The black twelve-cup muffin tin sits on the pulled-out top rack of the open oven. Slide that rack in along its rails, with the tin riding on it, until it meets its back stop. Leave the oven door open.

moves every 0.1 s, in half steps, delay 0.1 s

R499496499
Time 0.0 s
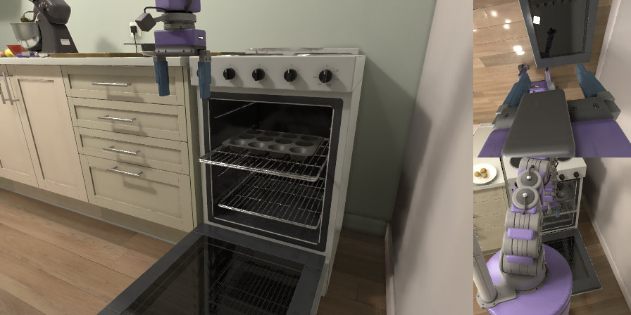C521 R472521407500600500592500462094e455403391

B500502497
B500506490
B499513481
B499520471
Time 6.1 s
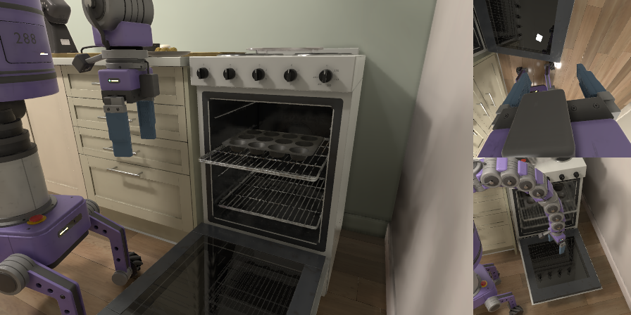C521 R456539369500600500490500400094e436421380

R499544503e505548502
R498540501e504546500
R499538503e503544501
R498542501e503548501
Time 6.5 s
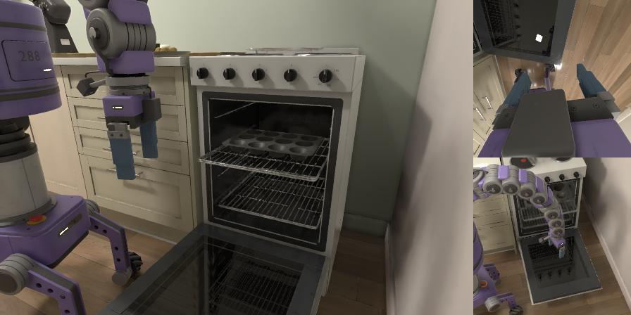C521 R456549369500600500490500400094e436431380

R498540501e503546501
R498528501e503534501
R498514501e505520502
Re506506503
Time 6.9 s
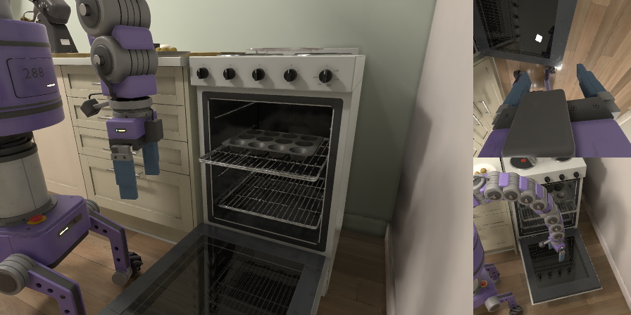C521 R456558369500600500490500400094e436440380

hold
hold
hold
hold
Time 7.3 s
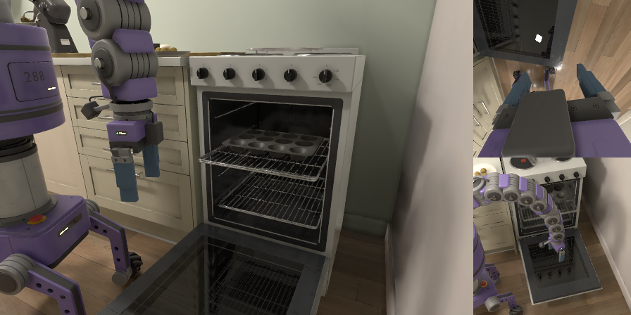C521 R456559369500600500490500400094e436440380

R502508512502496495460
R507522526503490489460
R511534544503486485460
R517542554505482479460e501542515
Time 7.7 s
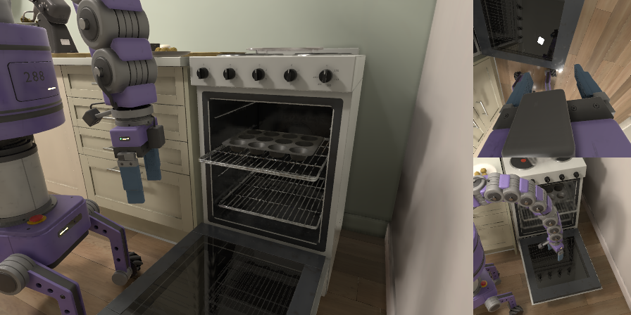C521 R457562373505600502495502400081e436443381

R516540557504484482460e499542521
R517532550503486485460e499538523
R518528552502488486460e493538535
R515530551502490486460e489542544
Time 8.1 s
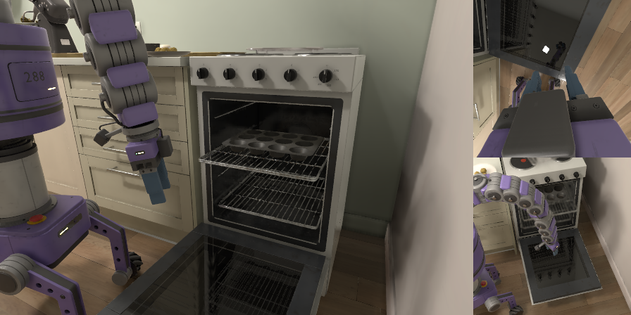C521 R461571385517598507508505400045e435451385

R515528555502488487460e489542557
R518526556502486487500e494542566
R522526563503486485500e496544574
R528530576504484482500e501550585
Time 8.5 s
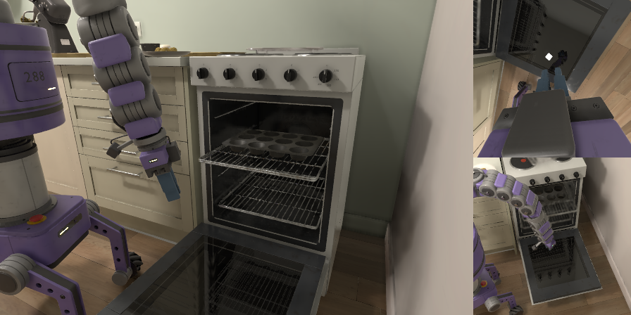C521 R465578397525596511517507402009e433459397

R536530590504482478500e506554589
R541528596504480478500e511552587
R544524597504480478500e514550583
R545520603506478477500e517548575
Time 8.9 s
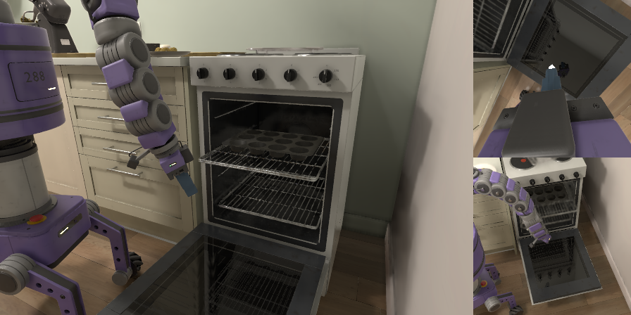C521 R473585416538591519531507405000e434470415

R543516604508478476500e517544559
R541512600509480477500e517542559
R538508595507480478500
R535502585507480478500e510534549
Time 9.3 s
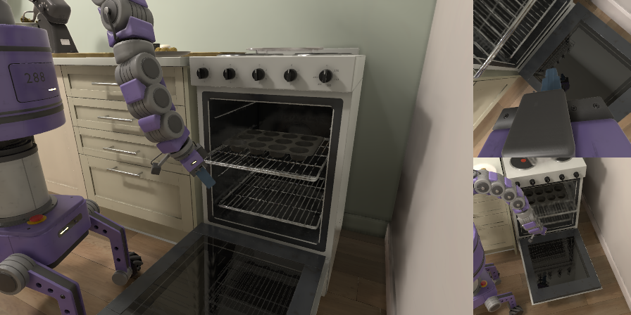C521 R483589438549582529547504412000e437480429

R529500573506484481500
R521500557504488487500
R515498546503492492500
R515496537
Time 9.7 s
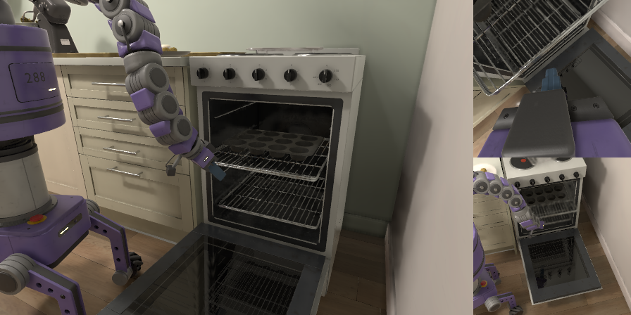C521 R489590452555575537556500417000e438486440

R515496533
R514496531
R517496536
R521496550
